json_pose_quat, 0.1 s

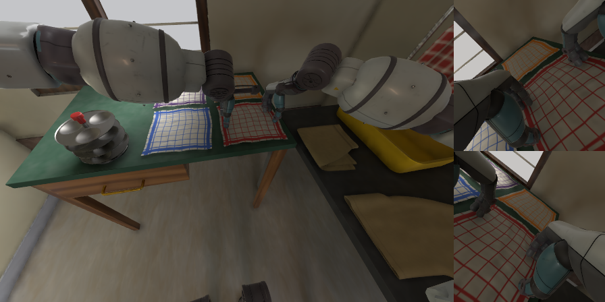R 718 -298 834, -1 0 -100, 100 10 -1, 52, tips 21 22 153, 30 94 155, 6 95 154. L 727 -110 835, 0 0 -100, -98 19 0, 52, tips 21 -22 153, 30 -94 154, 6 -94 154. Base. Head -12 52. Camera 249 -15 1231, 61 -12 -78, -20 -98 0
{"right": {"position": [0.718, -0.298, 0.834], "rotation": [0.002, -0.672, -0.740, 0.003], "gripper": 0.052, "thumb": [0.021, 0.022, 0.153], "index": [0.030, 0.094, 0.155], "middle": [0.006, 0.095, 0.154]}, "left": {"position": [0.727, -0.110, 0.835], "rotation": [0.001, 0.635, -0.772, -0.001], "gripper": 0.052, "thumb": [0.021, -0.022, 0.153], "index": [0.030, -0.094, 0.154], "middle": [0.006, -0.094, 0.154]}, "base": [0.000, 0.000, 0.000], "head": [-0.201, 0.901]}

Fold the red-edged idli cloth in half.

{"right": {"position": [0.718, -0.298, 0.833], "middle": [0.005, 0.094, 0.154]}, "left": {"position": [0.727, -0.110, 0.832], "rotation": [0.001, 0.635, -0.772, 0.000], "index": [0.030, -0.094, 0.155]}}
